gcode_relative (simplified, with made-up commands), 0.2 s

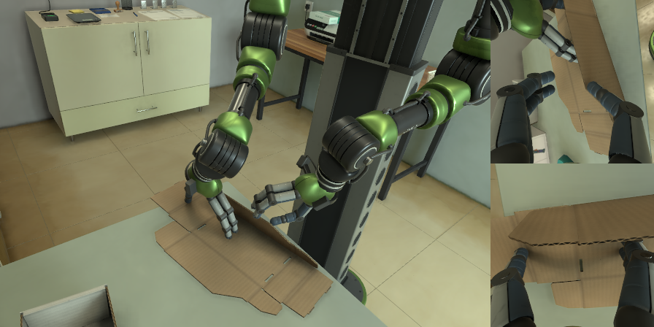R 405 -112 15, -15 2 -99, 5 100 1, 126, tips 0 -78 144, 12 76 145, -12 79 143. L 384 41 98, 45 -58 -68, -63 33 -70, 49, tips 0 32 145, 12 -34 147, -12 -34 147. Base. Camera 861 321 592, -67 -49 -56, -64 76 9

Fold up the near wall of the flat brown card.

T1 G91 G1 X-0.6 Y0.1 Z-0.9 A-0.5 B-2.9 C0.1 S123.1
T1 M100 (thumb) 0.0 4.6 2.0
T1 M100 (index) 0.0 -5.0 1.9
T1 M100 (middle) 0.0 -3.5 1.7
T2 G91 G1 X-24.8 Y27.2 Z-6.6 A0.3 B0.1 C-2.9 S48.7
